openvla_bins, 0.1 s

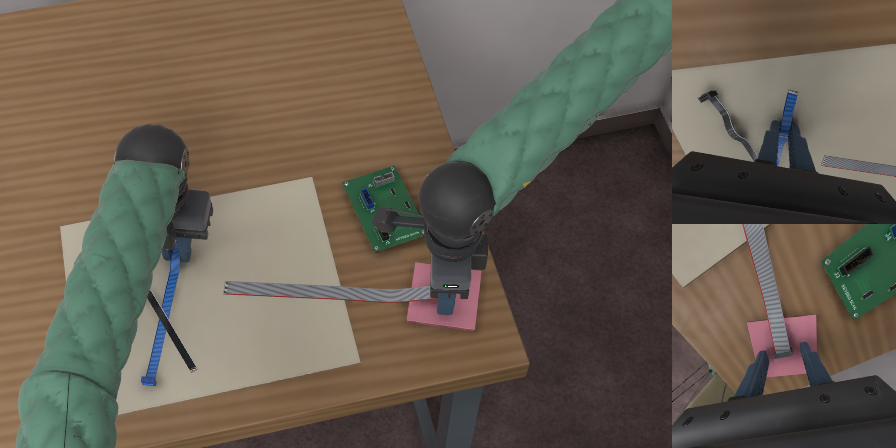R 143 85 1465, 2 54 84, 6 -84 54, 44. L -216 37 1517, 2 54 84, 99 9 -8, 14. Camera 1308, -2 -54 -84

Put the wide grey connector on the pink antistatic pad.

128 128 127 128 128 128 102 128 128 128 128 128 128 30
